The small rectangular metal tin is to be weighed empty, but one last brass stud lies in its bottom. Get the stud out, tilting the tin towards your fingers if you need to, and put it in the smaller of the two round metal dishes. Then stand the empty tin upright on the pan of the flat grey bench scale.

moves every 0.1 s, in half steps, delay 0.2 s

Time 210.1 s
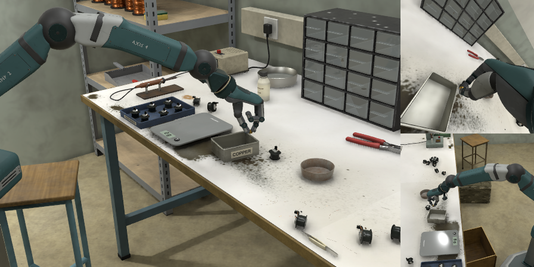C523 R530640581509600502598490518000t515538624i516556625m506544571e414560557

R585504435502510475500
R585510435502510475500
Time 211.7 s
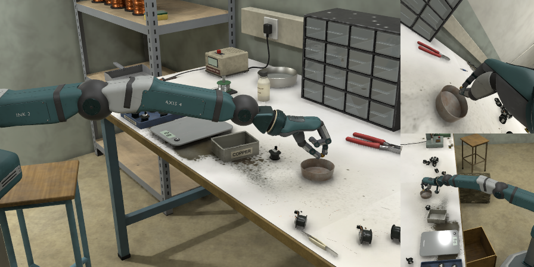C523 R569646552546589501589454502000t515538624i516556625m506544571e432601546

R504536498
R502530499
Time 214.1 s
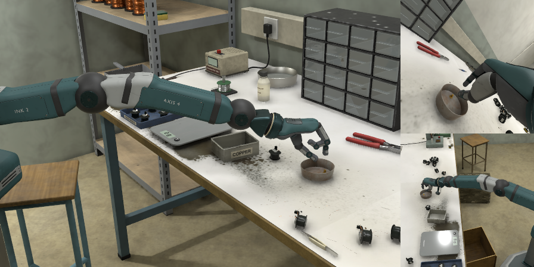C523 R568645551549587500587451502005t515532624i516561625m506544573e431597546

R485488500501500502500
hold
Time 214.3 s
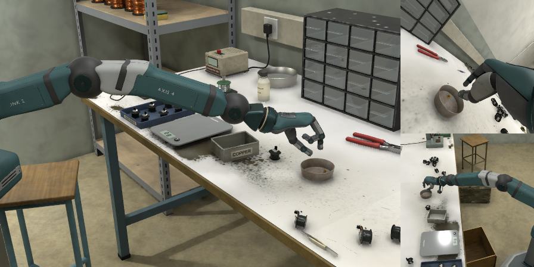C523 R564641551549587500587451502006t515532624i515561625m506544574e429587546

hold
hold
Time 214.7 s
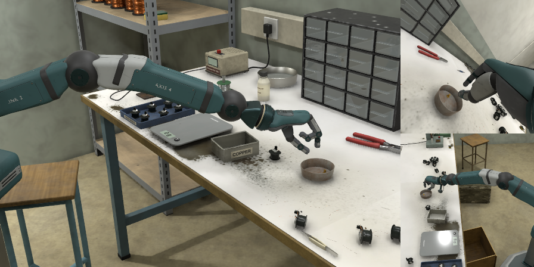C523 R563641551549587501587451501006t515532624i515561625m506544574e428583546

R443482533500496511500
R425482543500494515500
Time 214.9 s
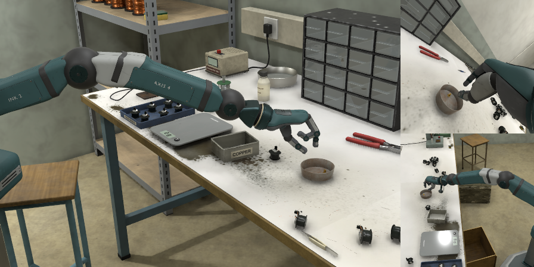C523 R561640552548588501588452502009t515530624i515563625m506544574e427581546

R412482549499492518500
R406486554500492520500
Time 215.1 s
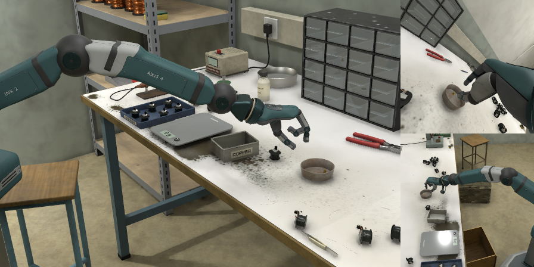C523 R554638556544590502590456504011t515528624i515565625m506544574e424574547

R406496554500492520500
R406502556500490520500
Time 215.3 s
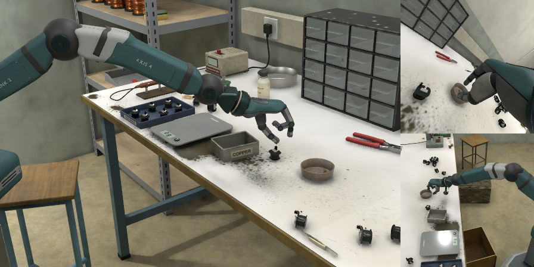C523 R544636562538592503592461506011t515528624i515565625m506544574e418565549

R404508556498490520500
R406514556498490520500
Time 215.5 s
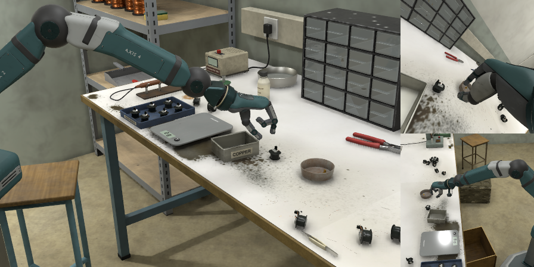C523 R533636568532595504594468509011t515528624i515565625m506544574e413557551

R414520552497490519500
R423522548498490516500
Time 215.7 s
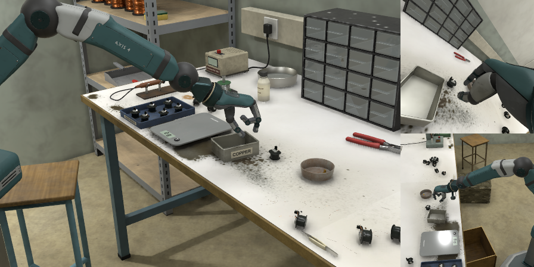C523 R523637573526597504596474513011t515528624i515565625m506544574e407552552

R440520537499492513500
R457516527498496512500
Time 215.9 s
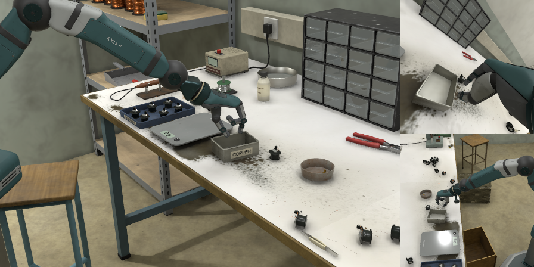C523 R513640579520598504597480517011t515528624i515565625m506544574e403548554

R473510518499496507500
R485504511
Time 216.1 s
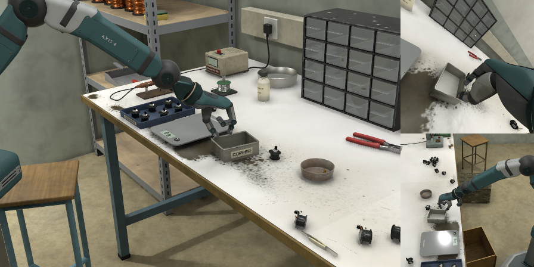C523 R507642582515599504597484519011t515528624i515565625m506544574e400546555

R493502505501500502500
hold
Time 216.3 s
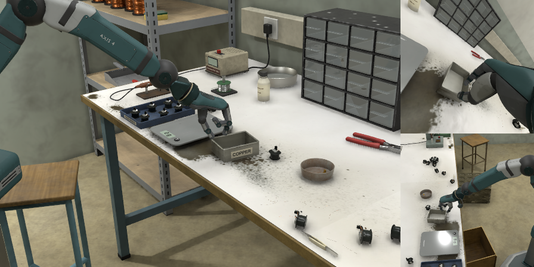C523 R505643583514599504597486520011t515528624i515565625m506544574e399545556

hold
hold
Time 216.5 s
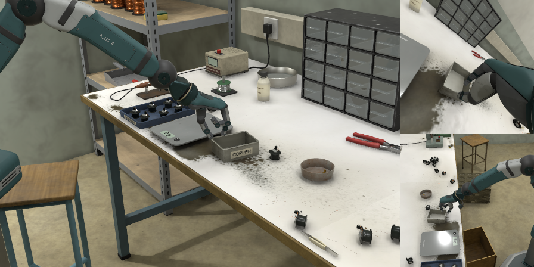C523 R504643584513599504597486520011t515528624i515565625m506544574e399545556

R500512500
R502526499
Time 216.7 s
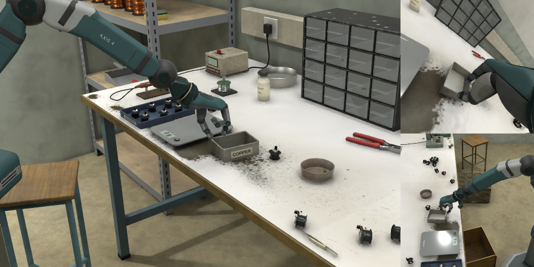C523 R504643584513599504597487520011t515528624i515565625m506544574e399545556

R503534501
R500536500
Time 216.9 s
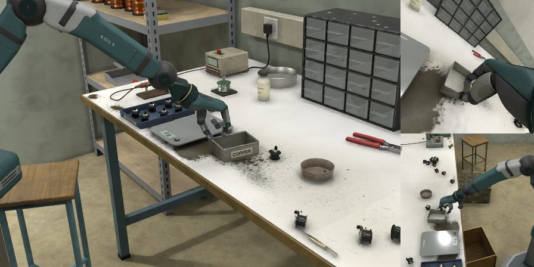C523 R504645584513599504597487520011t515528624i515565625m506544574e400545556

R498532501
R500528500
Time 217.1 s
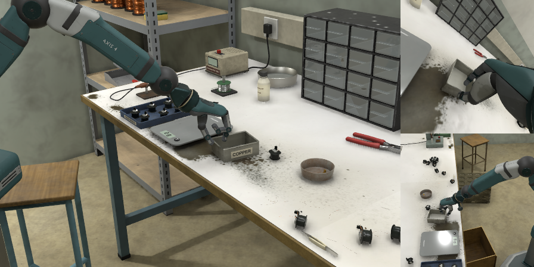C523 R505649584513599504597487520011t515528624i515565625m506544574e401547557

R500518500
R500510500
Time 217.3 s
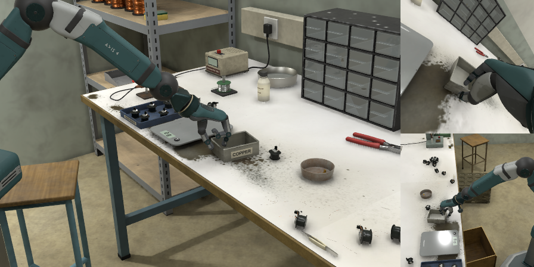C523 R504652584513599504597487520011t515528624i515565625m506544574e403548557

hold
R500502500
